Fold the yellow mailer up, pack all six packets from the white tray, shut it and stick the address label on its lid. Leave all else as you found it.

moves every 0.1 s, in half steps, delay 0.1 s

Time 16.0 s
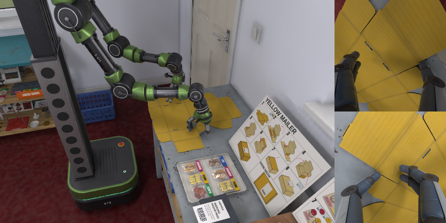C539 R527734506478597513417474550041t500470645i512528647m488528647e438675519 L502732578487596477550527582126t500575645i512426646m488426646e420670612

R421510567 L428502563
R421510567504502505500 L428502563
R422510566t500501501 L428502563498502501500
R424510565 L432500562
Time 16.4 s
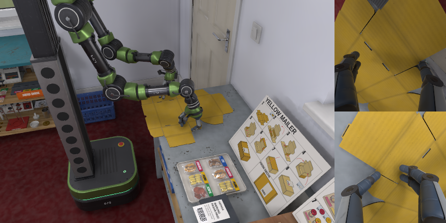C539 R517734516478597513417475550041t500470645i512528647m488528647e427679522 L491733587486596477550527582126t500574646i512426646m488426646e408676618

R427510562 L435500560t500501500
R431510558 L441498554
R436510554 L443500550t500501499
R442510549 L449500545
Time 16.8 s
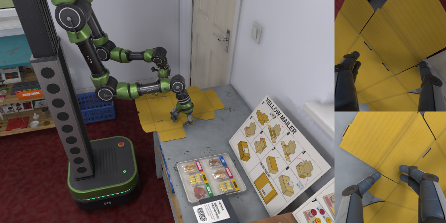C539 R507734524479597514418475551040t500471646i512528647m488528647e417681523 L481732596486596476550527582126t500575646i512426646m488426646e397680623

R446510542 L455500540
R460510530 L470498526
L482498516
R485510510
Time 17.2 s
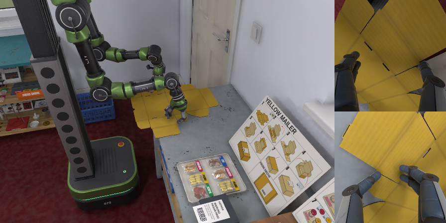C539 R501734530478597514418474551040t500471646i512528647m488528647e412682524 L475732602486596476550527582126t500576645i512426646m488426646e391681626

R490510506501500504500
hold
hold
hold
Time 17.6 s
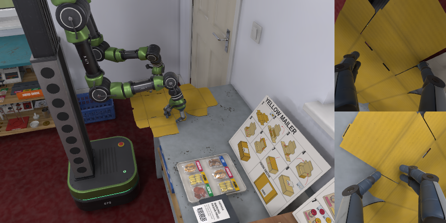C539 R500734530478597513418474551040t500471646i512528647m488528647e412682524 L474732602486596477550527582126t500576645i512426646m488426646e391681626

hold
R491510502
L500502500
L502502499
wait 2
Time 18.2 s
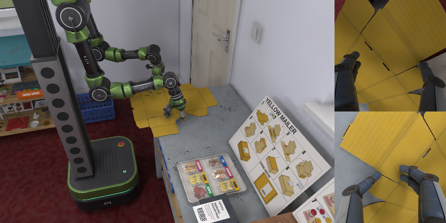C539 R500734531478597513418474551040t500471646i512528647m488528647e412682524 L474733602486596477550527582126t500576645i512426646m488426646e391681626

hold
R489486512505508506500 L515480514491490502500
R486464523508518506500 L531462526481480503500
R478458538514536509500 L550454533467464505500
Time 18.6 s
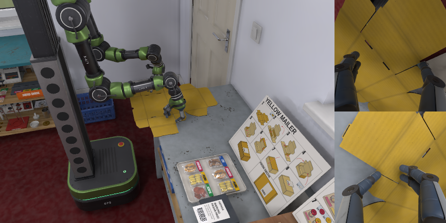C539 R499733532477596516420472553040t500471646i512528647m488528647e412682524 L476731603486595473547531583126t500576645i512426646m488426646e393681626

R473462551516550510500t500500499 L559458531456452507500
R465476557519562513500 L565468528448442508500
R462482560519566513500 L566472530444438509500
R462486560519568513500 L567476534444438509500
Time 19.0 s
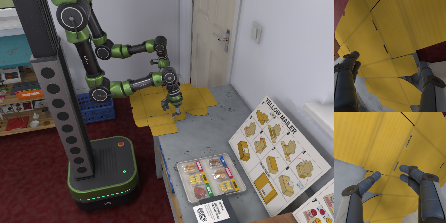C539 R495728540479593531440463571040t500471645i512528647m488528647e411682524 L486725607494585447523553582126t500576645i512426646m488426646e400679628

R462486560519568513500 L566476538444438509500
R462488560520568514500 L564480542444438509500
R461490558520568514500 L561484545443438508500
R459494560521570511500 L561494545441440499500
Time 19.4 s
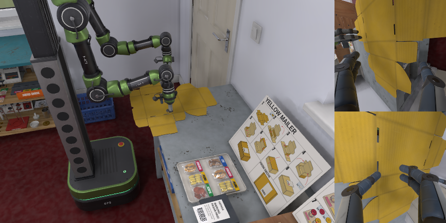C539 R489726550487588547471452583040t500471645i512528647m488528647e407682524 L497722613511565425495576565126t500576645i512426646m488426646e405678633

R458500564519570507500 L562504546440442489500
R455510569518570505500 L559514546439444482500
R453518576517570501500 L557522540440446478500
R450522579518570500500 L554534513449454478500
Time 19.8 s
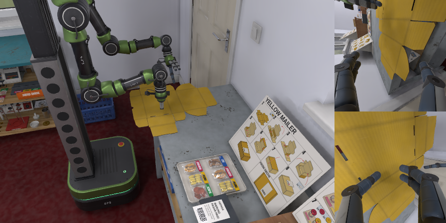C539 R483727561504582557504443582040t500471645i512528647m488528647e398682522 L507722619539537416485593534126t500576645i512426646m488426646e405678638

R451526575517568498500 L551540476460464479500
R463530554513550499500 L545534433475478487500
R478534530 L538516407488488492500
R491538511 L525482417
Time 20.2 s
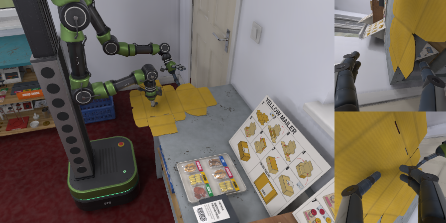C539 R477732570522578558527438574040t500471645i512528647m488528647e390681518 L515727613554518418490598515126t500576645i512426646m488426646e406678637

R497538503 L511454443499500498500
R497534500 L496436459499508498500
R497528503t500491503 L483438459497518497500t500499501
Rt500486505 L469454450495530494500t500498501
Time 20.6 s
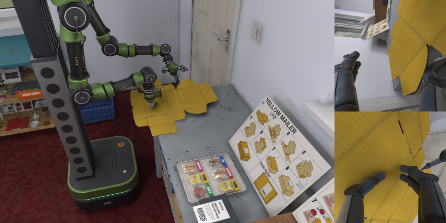C539 R477734570523578558528438573028t500482641i512528647m488528647e390681517 L516719605553517417491599514126t500577644i512426646m488426646e405678635

Rt500483506 L458472444496540490500
Rt500480506 L445480447503542479500t500496502
Rt500477507 L434476452508538466500t500495502
Rt500474507 L422468460512528453500t500494503
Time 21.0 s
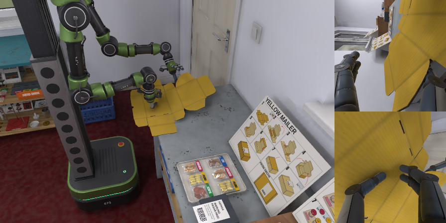C539 R477734570523578558528438573028t500483641i512528647m488528647e390681518 L509715598537514408503599516126t500578644i512426646m488426646e403678634

Rt500472507 L410462465514516443500t500493503
Rt500470506 L403462466517508437500
Rt500468506 L397466465518502436500
Rt500467505 L395474465520502435500t500495502
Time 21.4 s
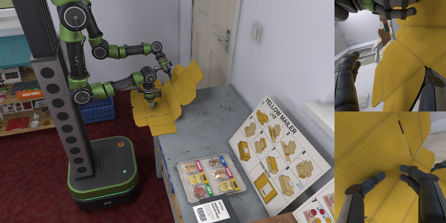C539 R477734570523578558528438573030t500481643i512528647m488528647e390681518 L495710593534513407534590525126t500576645i512426646m488426646e385682631

Rt500466505 L393484466520504435500t500495502
Rt500465504 L392496468520510437500
Rt500464504 L397504471521514445500
Rt500463503 L423506480514512461500
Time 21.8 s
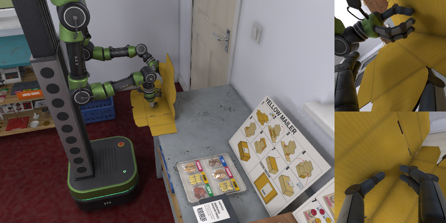C539 R477734570523578558528438573031t500480643i512528647m488528647e390681518 L479708588535512407563571533126t500575646i512426646m488426646e363681629

Rt500462503 L454504487
Rt500461502
Rt500460502
Rt500460502
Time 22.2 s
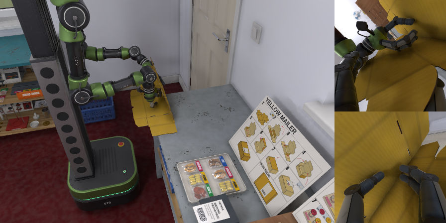C539 R477733570523578558528437573033t500478643i512528647m488528647e390681518 L473708587533512406570563533126t500574646i512426646m488426646e357680629

Lt500497501
Lt500498501
hold
L506502500500500503500
L530500516492496518500
L559500533482494534500
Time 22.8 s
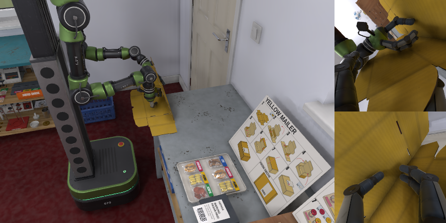C539 R477733571523578558528437573033t500478643i512528647m488528647e390681518 L474708588533511406569565532126t500574646i512426646m488426646e358681629

L573508553479494545500t500499501
L572520567479496548500
L562532576481498548500t500501500
L550542578484500546500t500501499
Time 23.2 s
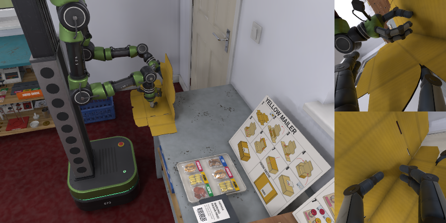C539 R477733571523578558528437573033t500478643i512528647m488528647e390681518 L484710596533508406551582525126t500572647i512426646m488426646e373682630

L538552573487502543500
L524554564489502539500t500502498
L497530545t500502499
L473500524498500515500t500502499
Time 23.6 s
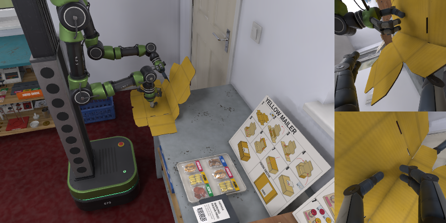C539 R477733571523578558528437573033t500478643i512528647m488528647e390681518 L488717607531508405533593518126t500574645i512426646m488426646e384682633

L456472501
L452460481503498503500
L457458463504498502500
L465464448
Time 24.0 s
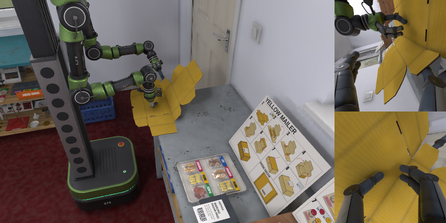C539 R477733571523578558528437573033t500478643i512528647m488528647e390681518 L482713606531510406530593520126t500577644i512426646m488426646e377682630

L481472436504500502500t500498501
L496482429504500502500t500497502
L512496426t500496502
L522510428503498503500
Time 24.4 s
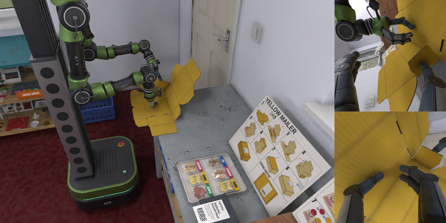C539 R477733571523578558528437573033t500477643i512528647m488528647e390681518 L480709596532513406529593522126t500577645i512426646m488426646e373682629

L530524434t500496502
L535536440504498502500
L540546454t500498501
L536548468
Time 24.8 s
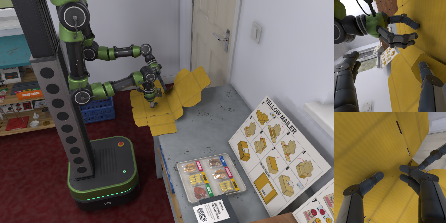C539 R477733571523578558528437573033t500477643i512528647m488528647e390681518 L484714586532514406528593524126t500573647i512426646m488426646e376682630

L510514502500500500500
L478472535497500500500t500501499
L454448572
L443448593496502501500t500503498
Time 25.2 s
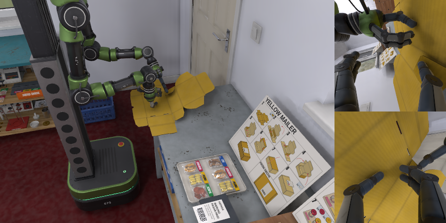C539 R477733571523578558528437573033t500477643i512528647m488528647e390681518 L483713589532514406528593524126t500573646i512426646m488426646e375682630

L442468586492500512500t500502499
L441488566488498529500
L437508534484496549500
L437520513483496560500
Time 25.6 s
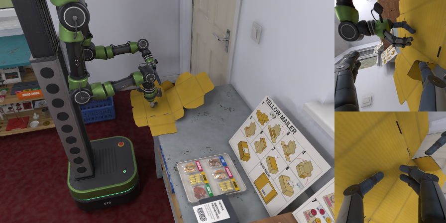C539 R477733571523578558528437573033t500477643i512528647m488528647e390681518 L474709601532513406518597519126t500575645i512426646m488426646e370682628

L452520500487496549500
L473514497492498531500
hold
hold
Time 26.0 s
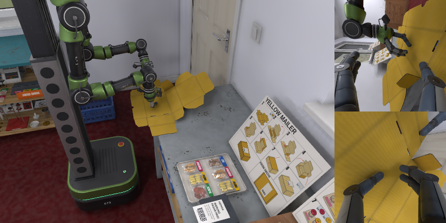C539 R477733571523578558528437573033t500477643i512528647m488528647e390681518 L467712600531514406496599513126t500575645i512426646m488426646e368682628

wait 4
L504502499
hold
hold
hold
R496530501498490501500 L457506490497498500500
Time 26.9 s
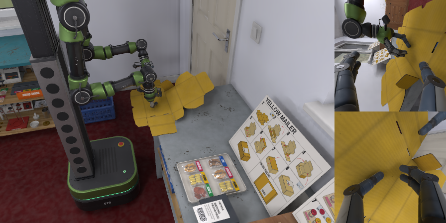C539 R477733571523578558528437573033t500477643i512528647m488528647e390681518 L468712600531514406496599513126t500575645i512426646m488426646e369682628

R496530501498480501500 L409510479493496498500
R494530502497472503500 L366514469490496498500
R494530502497468503500 L349516462489496496500
R493530501497466503500 L353524451490496498500
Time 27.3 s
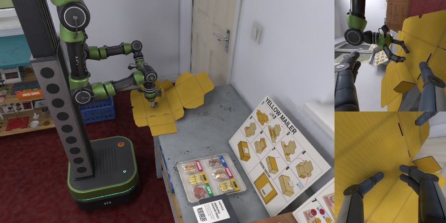C539 R477733571518579559521438576033t500477643i512528647m488528647e392682519 L454713597532511406497599510126t500575645i512426646m488426646e352679623

R493530501497466503500 L363538442
R491530502497466503500 L390562445
R490530501497466503500 L424582453
R490530501497466503500 L485586468
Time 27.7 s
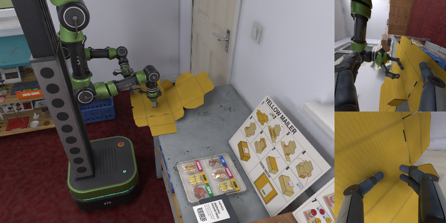C539 R476733571508580560508440579033t500477643i512528647m488528647e395682520 L434719589534507406498600507126t500575645i512426646m488426646e335672620

R490530501495468504500 L535570477500500500500
R490530498497476503500 L554522482
L542476481
L524438484
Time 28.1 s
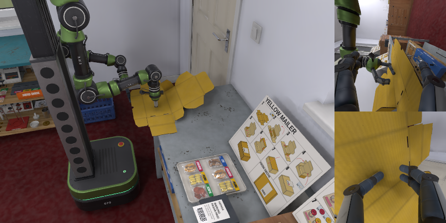C539 R476733572499581559495441581033t500477643i512528647m488528647e397682521 L436729585534507406497600506126t500575645i512426646m488426646e339674625

R490530498 L522418489
L530414495t500499501
R492530497500498506500 L538416501
L552424505t500496502
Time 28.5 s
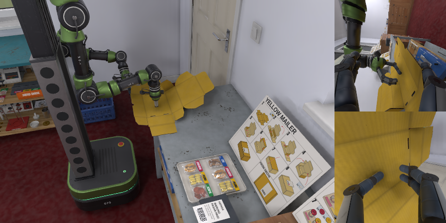C539 R476733572498581558494442581034t500477643i512528647m488528647e397682521 L439717584534508406497600507126t500579643i512426646m488426646e338674626

L563432508t500494503
L575448509t500492503
L577462512t500492504
L563476508t500492504
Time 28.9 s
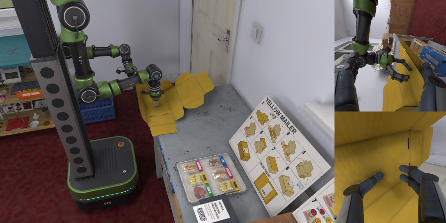C539 R476733572498581558494442581034t500477643i512528647m488528647e397682521 L448708586534507406497600507126t500578644i512426646m488426646e346677627

L536488508t500493503
L491502514500500497500
L453516523500500494500
L430532538505502488500
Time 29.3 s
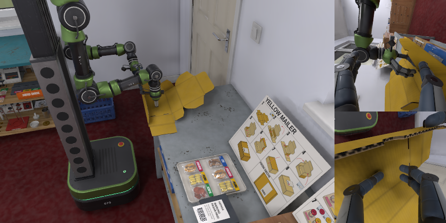C539 R476733572497581558494442581033t500477643i512528647m488528647e397682521 L452707587534507406497600506126t500572647i512426646m488426646e348678626

L423546549510504481500
L434558558511506479500t500501499
L458560561510504481500t500502499
L502534557508504488500t500503499
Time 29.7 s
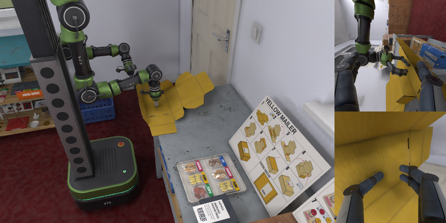C539 R476733572498581558494442581033t500477643i512528647m488528647e397682521 L441713595532508406506599510126t500570647i512426646m488426646e342675617

L542502545t500504499
L554472525t500503499
L545460503504500502500t500502499
L538458480
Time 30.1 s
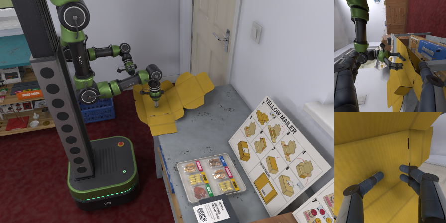C539 R476733572497581558494442581033t500477643i512528647m488528647e397682521 L445714601531509405510599513126t500575646i512426646m488426646e348677618

L539462463506498500500
L539472447506500500500
L534484436506502500500
L523496429504506502500t500497501
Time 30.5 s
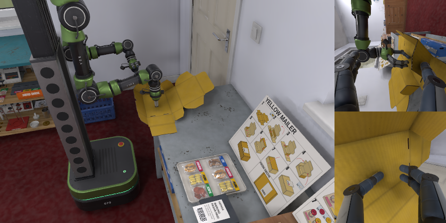C539 R476733572497581558494442581033t500477643i512528647m488528647e397682521 L450709596532512406509598516126t500577644i512426646m488426646e349678623

L512510426504510502500
L503522428504512502500t500497501
L494534433506512500500t500498501
L485544441506510500500t500498501
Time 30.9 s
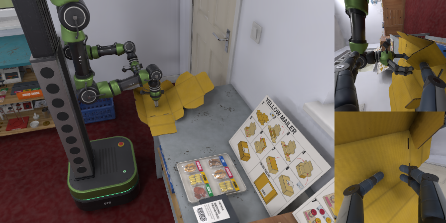C539 R476733572497581558494442581033t500477643i512528647m488528647e397682521 L452710585527515405510598518126t500575645i512426646m488426646e350679629

L480546456t500499501
L491518492500500500500
L505482530497494500500
L516456563494490500500t500502499
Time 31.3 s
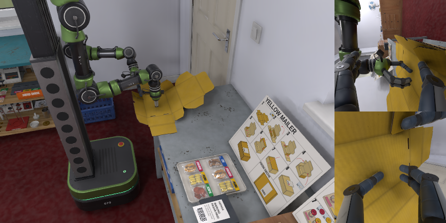C539 R476733572497581558494442581033t500477643i512528647m488528647e397682521 L450715580524516404510598519126t500573647i512426646m488426646e349678630

L516448582494488500500t500502499
L508458594494488500500t500502499
L498468595494490500500
L495482573
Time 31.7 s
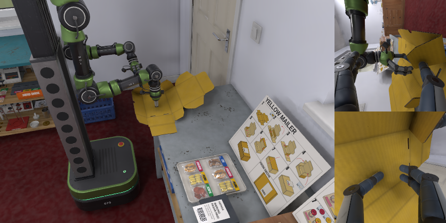C539 R476733572497581558494442581033t500477643i512528647m488528647e397682521 L451708592530514406510598517126t500575646i512426646m488426646e349678624

hold
L499498517
hold
hold
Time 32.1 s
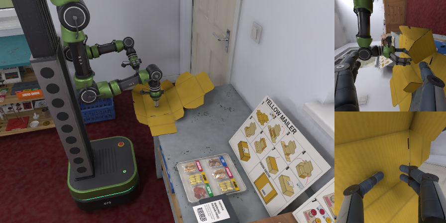C539 R476733572497581558494442581033t500477643i512528647m488528647e397682521 L451706600532512406510598516126t500575646i512426646m488426646e350678621

hold
R490474504t500458500i500503500m500503500
R490422504504498505500t500449497i500512500m500512500 L508498501503500503500
R499390469520488514500t500444494i500520500m500520500 L542488511507502517500
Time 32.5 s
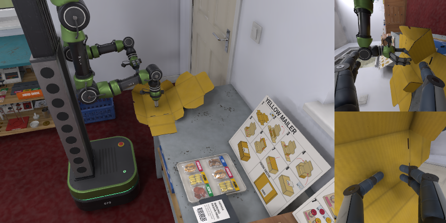C539 R475731572497581558494442581044t500468645i512529647m488529647e397682521 L451706600532512406509598516126t500575646i512426646m488426646e350678621

R513386421538478519500t500453488i500525500m500525500 L574480515516502531500
R522394374556472515500t500487498i500527500m500527500 L593484487529500536500
R527412346565472501500t500500505i500527500m500527500 L593498445542498532500
R535438328570478492500t500507508i500517500m500517500 L582512406549496526500
